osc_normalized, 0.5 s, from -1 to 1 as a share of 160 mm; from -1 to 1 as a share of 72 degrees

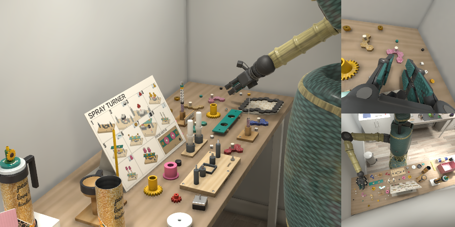R 919 -353 92, 75 13 -65, 17 -99 0, 33. Base. Camera -673 1050 926, 76 -50 -41, -56 -83 -3

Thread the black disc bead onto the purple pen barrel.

[0.547, -0.299, -0.052, -0.012, 0.041, 0.020, 0.41, 0.000, 0.000, 0.000]
